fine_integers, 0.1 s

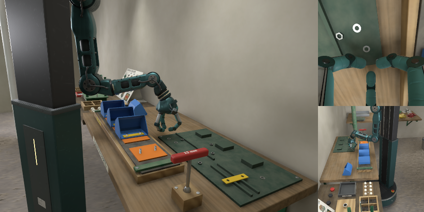R 250 -300 892, 0 0 -100, -27 96 0, 22, tips 0 -19 137, 17 10 137, -17 10 137. Base. Camera -544 -682 1242, 85 45 -26, 48 -88 4
25025,-29968,89153,-4258,31108,-32,2221,0,-1945,13653,1675,967,13657,-1681,971,13658,0,0,0

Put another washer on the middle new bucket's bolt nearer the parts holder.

24686,-31317,88957,-4246,31107,-37,2202,0,-1949,13655,1646,935,13598,-1664,959,13643,1,0,-2
